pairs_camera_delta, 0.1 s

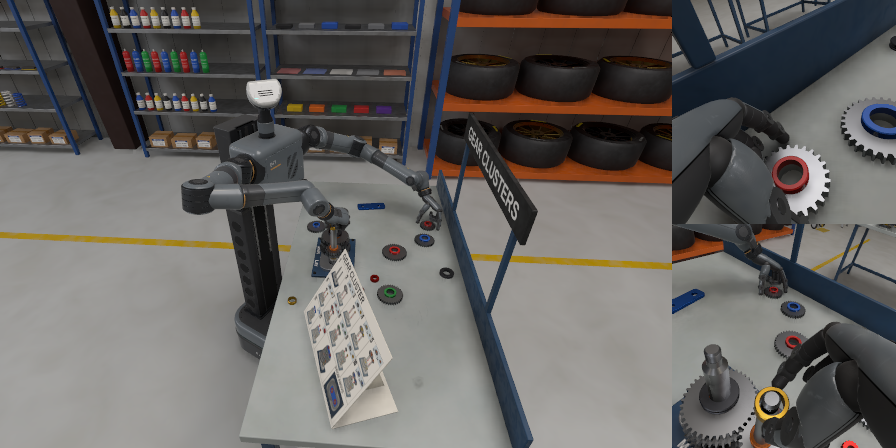R -4 7 1395, -16 52 84, 97 -9 24, 17, tips 16 22 124, 25 66 125, 6 45 63, -14 43 56. L 438 0 1749, -24 94 23, -88 -31 35, 57, tips 16 4 124, 28 -96 125, 6 -44 75, -13 -40 67. Base. Camera 1881, 0 -81 -58

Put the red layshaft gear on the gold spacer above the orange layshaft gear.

R: position x=+0 y=+9 z=+6 grip=-15 thumb thumb_x=+3 thumb_y=+8 thumb_z=-2 index index_x=-1 index_y=-8 index_z=-2 middle middle_x=+0 middle_y=+0 middle_z=+0 ring ring_x=+0 ring_y=+0 ring_z=+0 | L: position x=+0 y=+1 z=+1 rotation rx=+0.2 ry=-0.2 rz=+0.2 grip=-1 thumb thumb_x=+0 thumb_y=+0 thumb_z=+0 index index_x=-1 index_y=+1 index_z=+0 middle middle_x=+0 middle_y=+0 middle_z=+0 ring ring_x=+0 ring_y=+0 ring_z=+0 | base forward=+0 left=+0 turn_left=+0.0
